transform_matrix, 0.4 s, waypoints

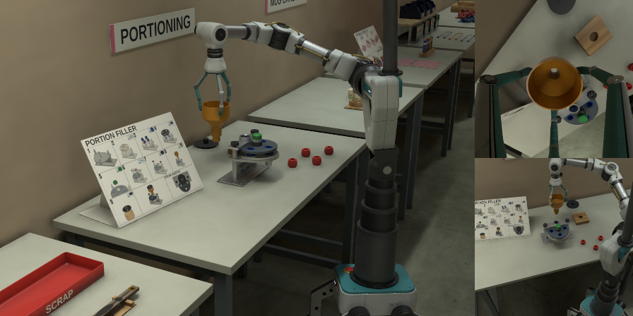R 636 -135 234, 0 0 -100, -97 24 0, 103, tips 0 -57 199, 51 30 200, -50 29 200. Base. Camera 655 2280 900, -4 -94 -34, -100 4 0
matrix: -0.244 -0.970 -0.002 0.636 -0.970 0.244 -0.003 -0.135 0.003 0.002 -1.000 0.234; gripper: 0.103; thumb: 0.000 -0.057 0.199; index: 0.051 0.030 0.200; middle: -0.050 0.029 0.200
base: 0.000 0.000 0.000

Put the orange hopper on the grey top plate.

matrix: 0.247 -0.969 -0.008 0.544 -0.969 -0.247 -0.004 -0.040 0.002 0.009 -1.000 0.313; gripper: 0.088; thumb: 0.000 -0.040 0.198; index: 0.029 0.017 0.198; middle: -0.026 0.015 0.197
